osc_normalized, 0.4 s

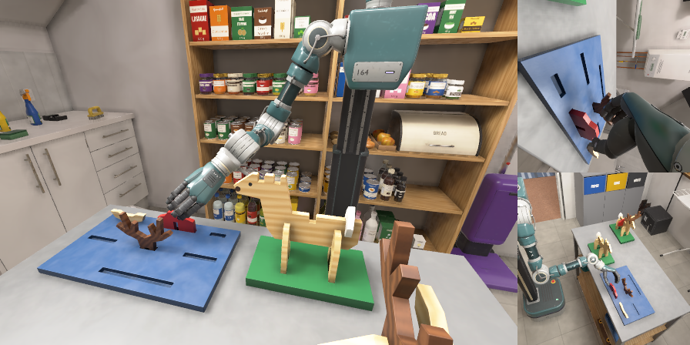R 516 -445 88, 3 -75 -66, 99 10 -6, 42, tips 15 18 124, 21 75 125, 4 76 126, -13 76 121, -28 78 109. Base. Camera 959 -106 425, -87 -27 -41, -29 96 0

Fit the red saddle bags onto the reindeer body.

[-0.002, -0.003, -0.011, 0.000, 0.000, 0.000, 0.12, 0.000, 0.000, 0.000, 0.000, 0.000, 0.000, 0.000, 0.000, 0.000, 0.000, 0.000, 0.000, 0.000, 0.000, 0.000, 0.000, 0.000, 0.000]
